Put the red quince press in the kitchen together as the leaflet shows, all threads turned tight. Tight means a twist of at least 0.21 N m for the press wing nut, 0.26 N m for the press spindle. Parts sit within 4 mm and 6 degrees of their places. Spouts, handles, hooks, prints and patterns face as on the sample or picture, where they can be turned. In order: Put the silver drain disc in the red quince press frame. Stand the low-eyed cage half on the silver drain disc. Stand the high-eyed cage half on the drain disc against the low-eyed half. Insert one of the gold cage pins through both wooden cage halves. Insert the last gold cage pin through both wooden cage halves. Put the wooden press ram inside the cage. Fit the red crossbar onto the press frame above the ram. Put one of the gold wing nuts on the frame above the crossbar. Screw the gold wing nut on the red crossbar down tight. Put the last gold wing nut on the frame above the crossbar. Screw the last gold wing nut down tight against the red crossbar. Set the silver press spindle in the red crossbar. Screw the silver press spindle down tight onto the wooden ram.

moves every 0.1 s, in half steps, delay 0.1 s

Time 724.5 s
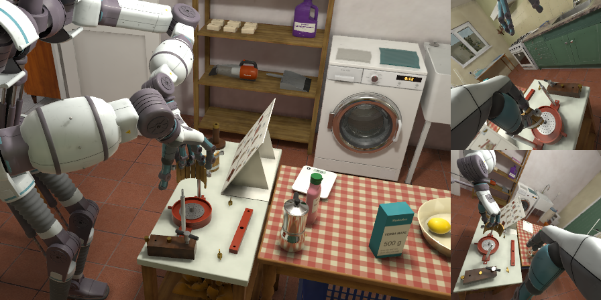C532 R478669494500600500568500573119t521486652i530630654m506630654e361621425 L467718568507600496432508573003t522453653i531430654m507429654e459642703

L501582504e482548498
L502554502e486530499
L497536503
L499520504
hold
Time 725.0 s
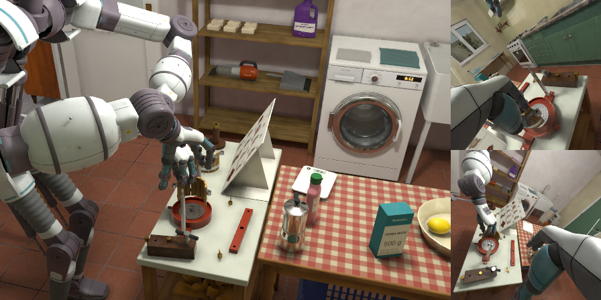C532 R478669494500600500568500573119t521486652i530630654m506630654e361621425 L467732569507600496433508573003t522453653i531430654m507429654e456650702

hold
hold
L500508500500496498500
L500518500500494498500
L500526500500494498500
L500526498
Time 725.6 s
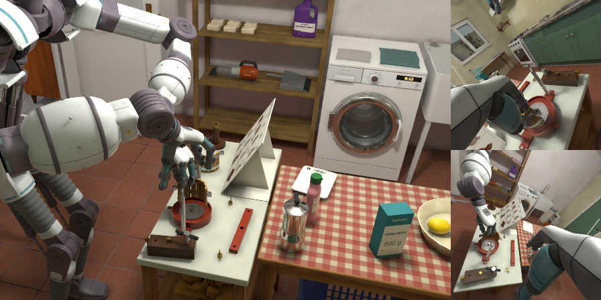C532 R478669494500600500568500573119t521486652i530630654m506630654e361621425 L467735569508600496431509572003t522453653i531430654m507429654e455653701

L500522498
L498516498
L497510495e504502491
L498506491e507500489
Lt503479492
